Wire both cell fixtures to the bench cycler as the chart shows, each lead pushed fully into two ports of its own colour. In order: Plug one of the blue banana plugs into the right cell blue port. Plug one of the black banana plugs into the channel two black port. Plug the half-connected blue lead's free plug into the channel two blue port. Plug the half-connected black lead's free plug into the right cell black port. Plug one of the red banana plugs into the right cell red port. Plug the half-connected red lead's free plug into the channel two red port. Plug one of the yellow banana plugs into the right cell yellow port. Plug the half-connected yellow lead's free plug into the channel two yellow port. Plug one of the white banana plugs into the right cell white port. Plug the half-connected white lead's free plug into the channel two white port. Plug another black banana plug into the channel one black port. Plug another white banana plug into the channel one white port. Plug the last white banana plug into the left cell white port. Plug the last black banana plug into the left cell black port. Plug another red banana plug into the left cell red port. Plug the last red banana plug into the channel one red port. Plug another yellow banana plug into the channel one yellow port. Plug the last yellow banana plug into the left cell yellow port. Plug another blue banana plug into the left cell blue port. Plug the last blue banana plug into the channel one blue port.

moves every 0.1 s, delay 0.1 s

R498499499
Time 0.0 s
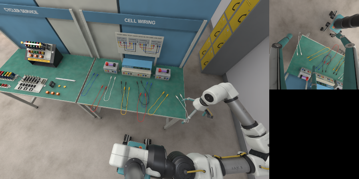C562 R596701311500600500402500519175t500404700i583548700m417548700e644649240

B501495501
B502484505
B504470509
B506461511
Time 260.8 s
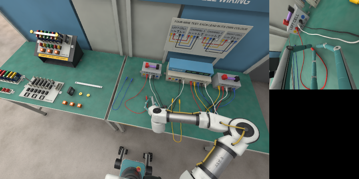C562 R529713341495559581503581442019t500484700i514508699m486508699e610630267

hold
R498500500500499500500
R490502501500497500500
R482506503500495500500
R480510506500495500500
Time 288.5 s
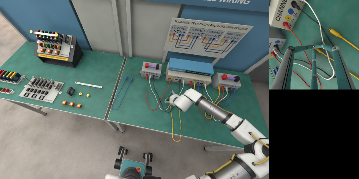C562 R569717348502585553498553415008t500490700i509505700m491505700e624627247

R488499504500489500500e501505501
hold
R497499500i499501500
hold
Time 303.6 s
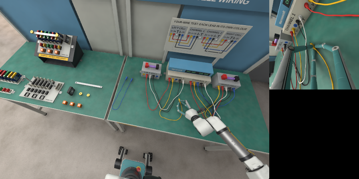C562 R592719338489559580508581442011t500488700i511504699m489504699e639652203

hold
hold
Ri497500499
hold
hold
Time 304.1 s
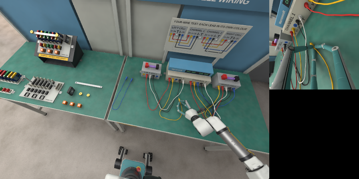C562 R591719338489559580508581442007t500490699i509504699m491503699e639652203

hold
hold
R499498499
R499496499
R499495500m503500499
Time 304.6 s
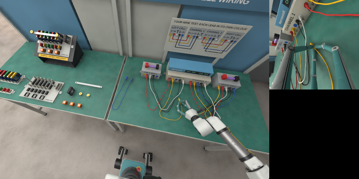C562 R592719337489559580508581442006t500490699i509504699m491504699e639652203

R498492500
R498489500
R498484499
R499480499
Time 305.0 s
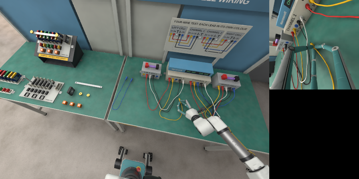C562 R591718337489559580508581442006t500491699i509504699m491504699e639652203

R498483499
hold
hold
hold
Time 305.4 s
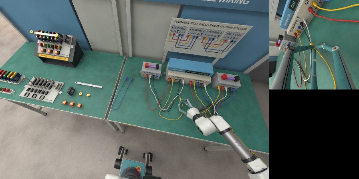C562 R591712337489559580508581442006t500491699i509504699m491504699e639652201

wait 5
R496487507
R492477515
R481472523500501500500e499483530
R469479525500503500500
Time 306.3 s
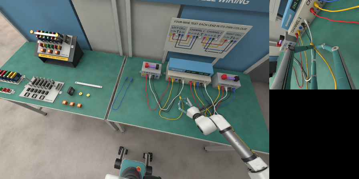C562 R590709340489559580508581442006t500491699i509504699m491504699e639651203

R455487527501505500500
R446493529501507499500
R441497530502507499500e481481574
R439497531502507500500e475483576
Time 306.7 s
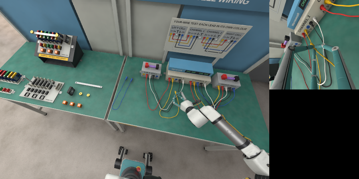C562 R580705348492559581506581442006t500491699i509504699m491504699e636644221

R439497530502507500500e469486575
R439496530501508500500e464490574
R439497529501508500500e458493572
R439498529501508500500e453496569
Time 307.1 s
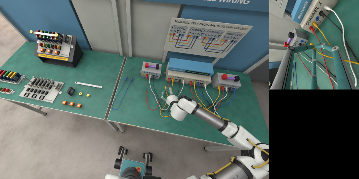C562 R558704359499557582501582443006t500491699i509504699m491504699e626638247

R439499530502507500500e450499564
R439498530502507499500e446500560
R439498529502507499500e443502555
R439497530502507500500e439502550
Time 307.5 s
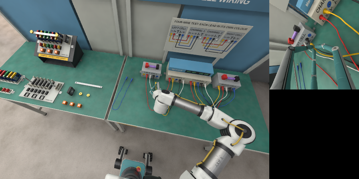C562 R539704369507556582496583444006t500491699i509504699m491504699e609636269

R440498529501507500500e436504545
R443500529501507500500e437507539
R457504526e451510528
R473510522501503500500
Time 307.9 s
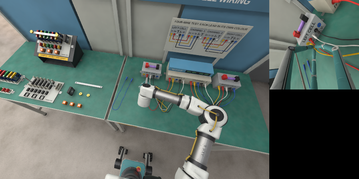C562 R519703379514555582491583445006t500491699i509504699m491504699e587637285

R490516519
R498518516
R501514511
hold
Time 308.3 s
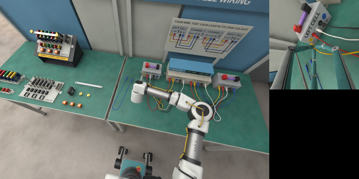C562 R513708386516555582490584446006t500491699i509504699m492504699e579641290

hold
R499499499
hold
hold
R502499500501504500500
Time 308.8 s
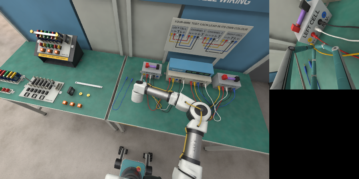C562 R514710388516555582490584446006t500491699i509504699m491504699e579642291

R504500501501507500500
R504500503
R502499504500504499500
R501498506
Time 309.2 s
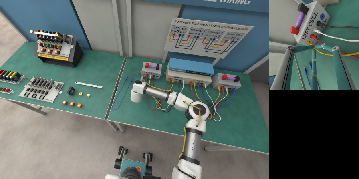C562 R515710388520554582487584448006t500491699i509504699m491504699e577643291

R501498506
R501499505
R500499502
hold
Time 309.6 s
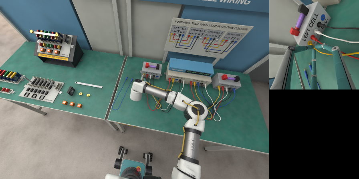C562 R516710390522554581487584447006t500491699i509504699m491504699e576643292

hold
R500498503500498500500t500505498i492496497m508496497
R502497506500496500500t500512495i483492493m516491493
R503496509500494500500t500517493i475487488m524486488
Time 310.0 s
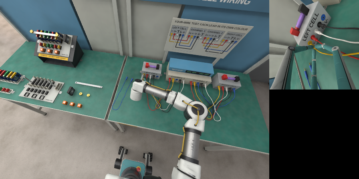C562 R516710391521554581487584447005t500492698i509504699m492504699e576643292

R504496510500495500500t500513495i477488489m523487489
R503497510t500508497m522487489
R503498510t500510496
R503498510t500511496i476486489m523486489
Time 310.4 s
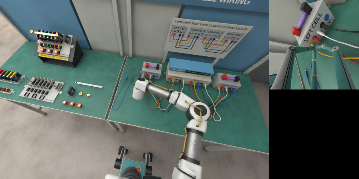C562 R516710394517555582490584446000t500498695i508504698m493504698e578643291

R504498511501500500500i476486488
hold
hold
hold
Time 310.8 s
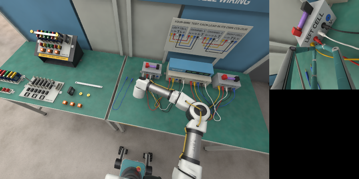C562 R517710395516555582490584446000t500500695i508506699m493506699e579644291

R502499503
R501499500e500498500
R500500497
R499501496
R499501496
